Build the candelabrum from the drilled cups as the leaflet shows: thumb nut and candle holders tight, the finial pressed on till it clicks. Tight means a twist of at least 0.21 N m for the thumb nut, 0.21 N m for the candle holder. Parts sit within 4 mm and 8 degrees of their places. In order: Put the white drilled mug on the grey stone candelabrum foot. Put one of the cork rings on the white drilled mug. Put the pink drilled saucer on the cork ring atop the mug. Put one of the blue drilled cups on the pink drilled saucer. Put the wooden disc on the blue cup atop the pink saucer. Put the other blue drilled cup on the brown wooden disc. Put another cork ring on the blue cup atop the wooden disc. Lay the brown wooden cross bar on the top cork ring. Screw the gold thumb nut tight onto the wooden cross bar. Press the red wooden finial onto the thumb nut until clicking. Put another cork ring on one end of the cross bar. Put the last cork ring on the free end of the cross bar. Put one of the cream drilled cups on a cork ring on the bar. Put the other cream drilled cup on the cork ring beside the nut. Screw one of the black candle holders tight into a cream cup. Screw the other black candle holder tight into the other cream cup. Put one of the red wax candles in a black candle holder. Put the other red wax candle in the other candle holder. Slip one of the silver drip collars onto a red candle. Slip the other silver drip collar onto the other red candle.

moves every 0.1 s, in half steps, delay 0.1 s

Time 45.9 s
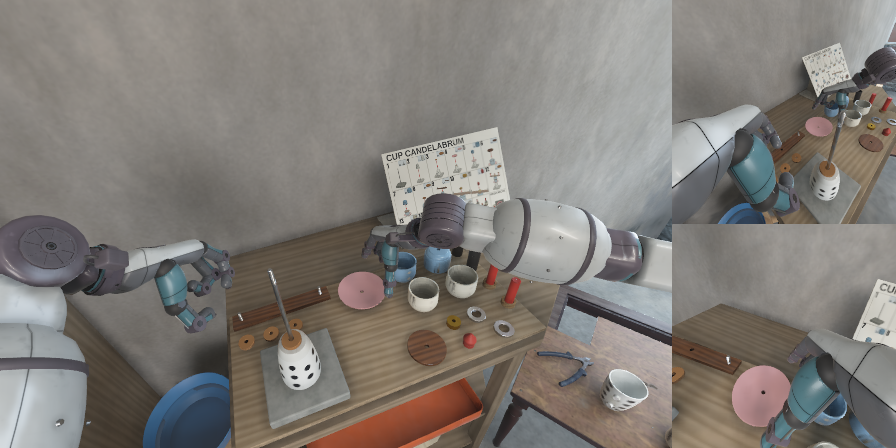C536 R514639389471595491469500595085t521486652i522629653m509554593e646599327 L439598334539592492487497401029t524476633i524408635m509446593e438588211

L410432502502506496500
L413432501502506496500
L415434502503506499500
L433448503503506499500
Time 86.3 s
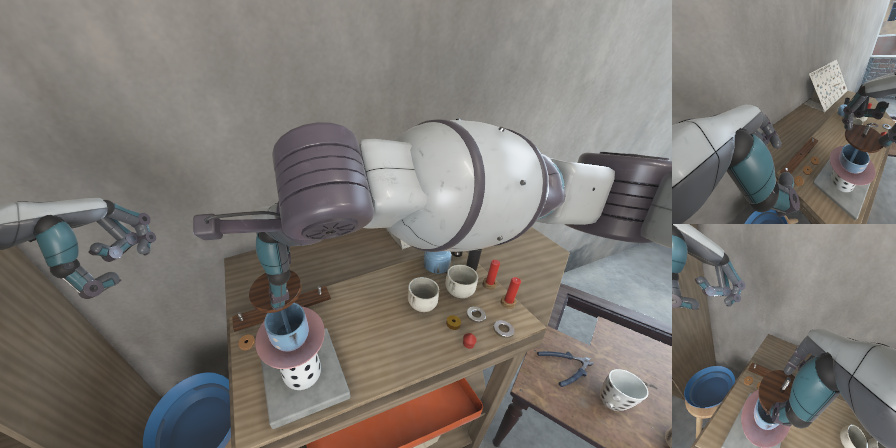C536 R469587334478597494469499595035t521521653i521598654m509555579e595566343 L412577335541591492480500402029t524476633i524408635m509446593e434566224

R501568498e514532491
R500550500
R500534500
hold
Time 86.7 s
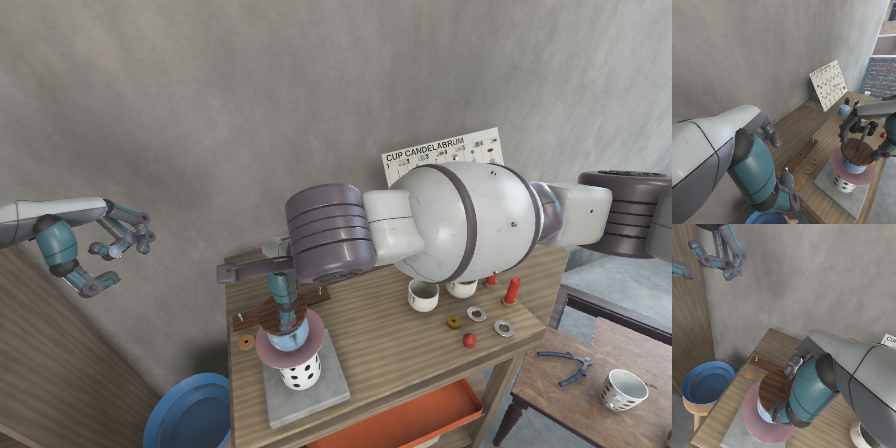C536 R469601334478597494469499595035t521522653i521598654m509555579e598573341 L412577335541591492480500402029t524476633i524408635m509446593e434566224

hold
R501500498
hold
hold
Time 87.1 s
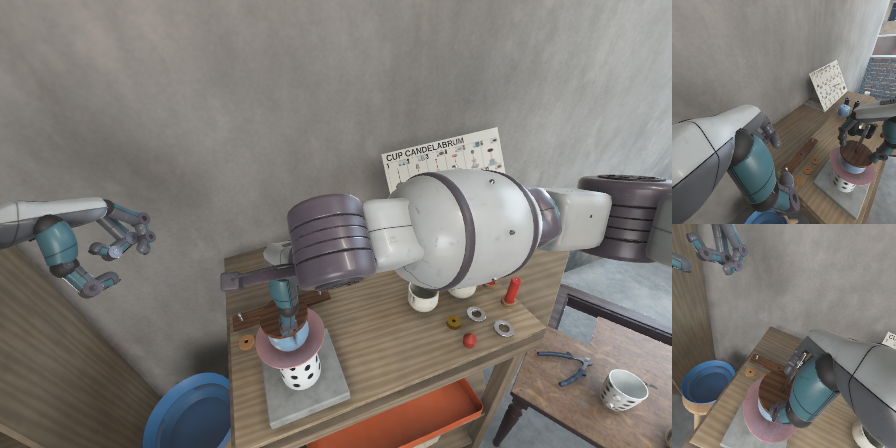C536 R469602334478597494469499595035t521522653i521599654m509555579e598573341 L412577335541591492480500402029t524476633i524408635m509446593e434566224

hold
Rt501511498i502488499
R500500500t501503500i501494500m500499505
Rt501495500i501501500m500498510
R500498500t500492500i500504500m500500508
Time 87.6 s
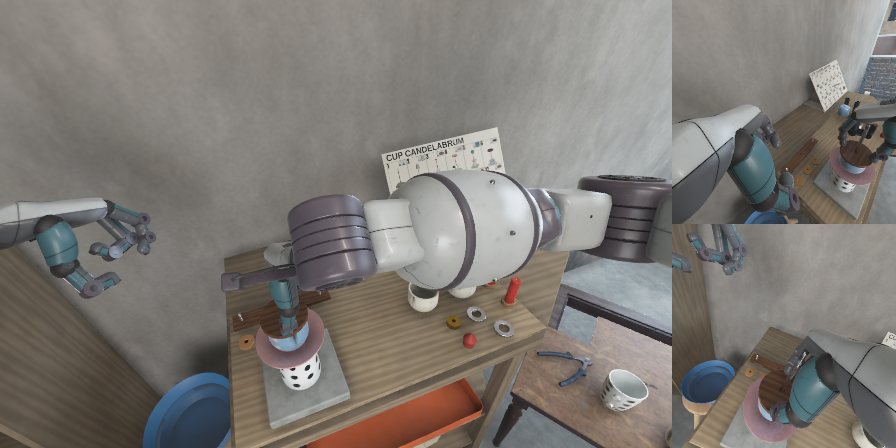C536 R469602334478597494469499595034t521521653i521598655m509554582e598573341 L412577335541591492480500402029t524476633i524408635m509446593e434566224

R500490500t500491500m500501508
R504478502t500495500m500501505
R510458503
R514446503
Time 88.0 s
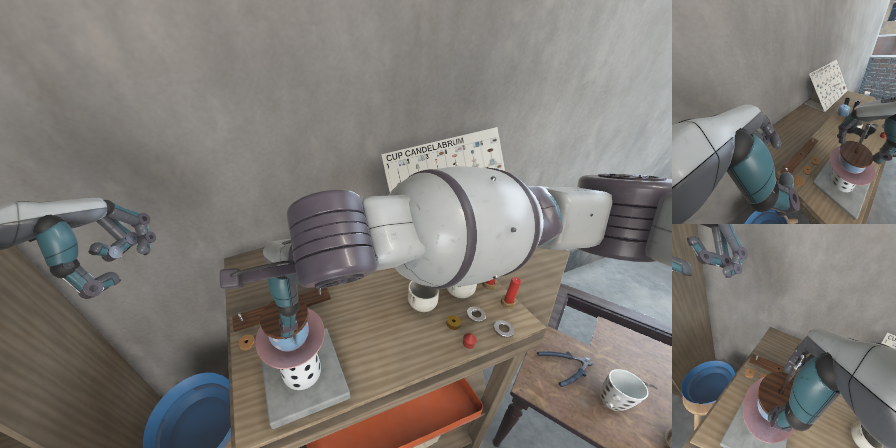C536 R469599334478597494469499595044t521513653i521602655m509554592e598572342 L412577335541591492480500402029t524476633i524408635m509446593e434566224

R512450504e503470511
R508464502
R504484502
R502494501
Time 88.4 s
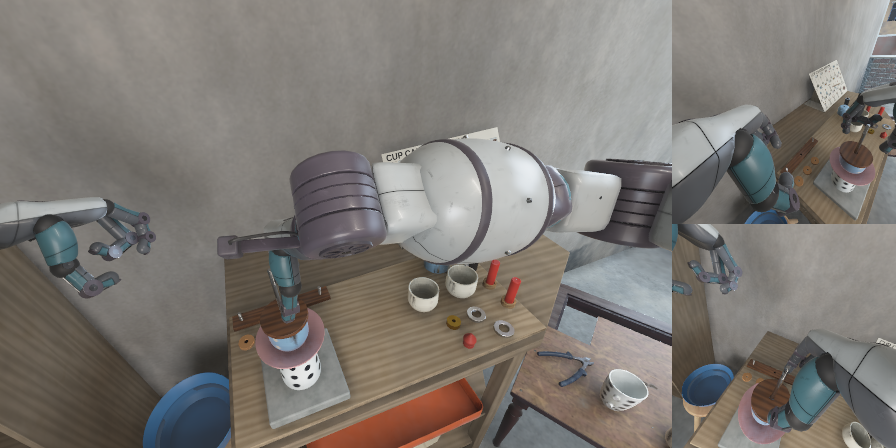C536 R471591334478597494469499595044t522513653i521602655m509554592e599567343 L413577335541591492480500402029t524476633i524408635m509446593e434566224

hold
hold
hold
Rt500497501i501504501m499500506
Rt500489501i505513501m499502525
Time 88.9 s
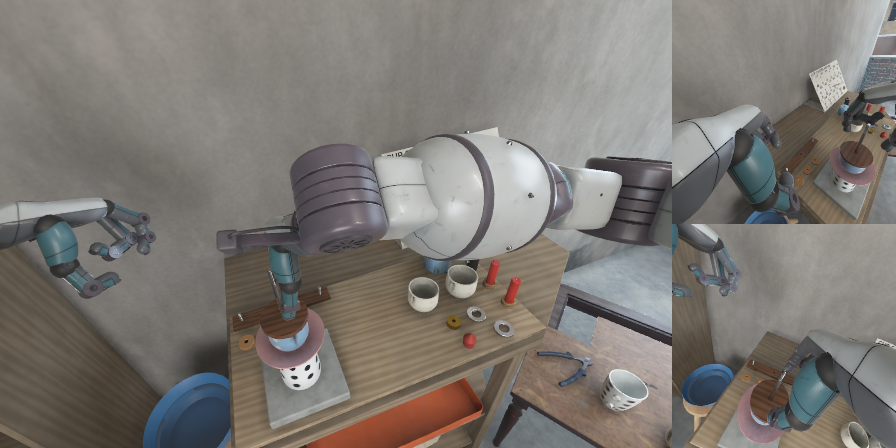C536 R472590334478597494469499595044t522513653i521602655m509554592e599567343 L412577335541591492480500402029t524476633i524408635m509446593e434566224

Rt500480500i507518501m498527550
Rt500478498i510521498m500566553
Rt500483497i508514498m501565535
Ri505509498m503548512
